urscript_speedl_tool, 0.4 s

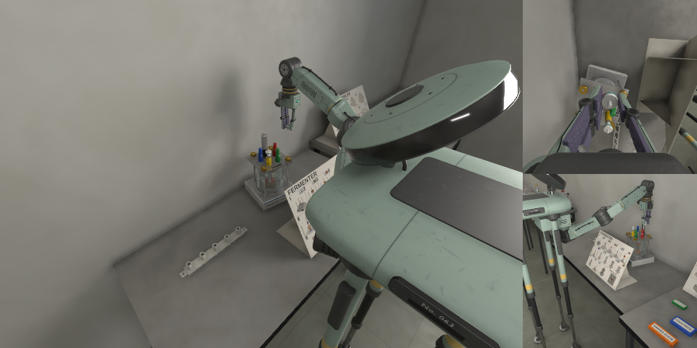R 102 505 1004, 0 100 0, 71 0 -70, 24. Base. Camera 862, -3 61 79, 100 4 0

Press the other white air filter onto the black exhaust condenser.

speedl(in_tool([-0.165, -0.137, -0.035, 0.00, 0.00, 0.00]), a=5)
rq_move(231)
set_base([0.000, 0.000, 0.000])
